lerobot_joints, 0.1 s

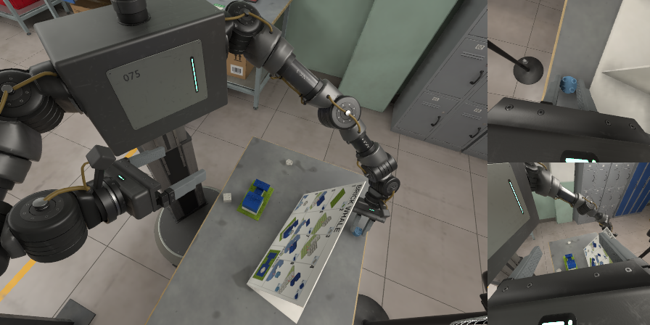R joints 60 46 -31 140 -55 25 -99, 338 -80 1328, -19 93 -31, 94 26 22, 110. L joints 60 31 -115 24 -16 46 -124, 638 409 827, 29 -50 -82, -87 -50 0, 30. Torso joints 893. Base. Camera 620 -146 1715, -45 36 -82, 60 80 3
{"right_j1.pos": 59.6, "right_j2.pos": 45.8, "right_j3.pos": -30.8, "right_j4.pos": 139.5, "right_j5.pos": -54.9, "right_j6.pos": 24.9, "right_j7.pos": -99.3, "right_grip.pos": 100, "left_j1.pos": 59.8, "left_j2.pos": 31.0, "left_j3.pos": -115.0, "left_j4.pos": 24.3, "left_j5.pos": -15.6, "left_j6.pos": 46.5, "left_j7.pos": -124.2, "left_grip.pos": 27, "t1.pos": 892.6, "forward.pos": 0.0, "left.pos": 0.0, "turn_left.pos": 0.0}

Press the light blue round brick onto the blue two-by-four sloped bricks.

{"right_j1.pos": 59.6, "right_j2.pos": 45.8, "right_j3.pos": -30.8, "right_j4.pos": 139.6, "right_j5.pos": -54.9, "right_j6.pos": 24.8, "right_j7.pos": -99.2, "right_grip.pos": 100, "left_j1.pos": 64.1, "left_j2.pos": 37.4, "left_j3.pos": -113.7, "left_j4.pos": 37.3, "left_j5.pos": -19.0, "left_j6.pos": 40.3, "left_j7.pos": -125.6, "left_grip.pos": 0, "t1.pos": 892.7, "forward.pos": 0.0, "left.pos": 0.0, "turn_left.pos": 0.0}
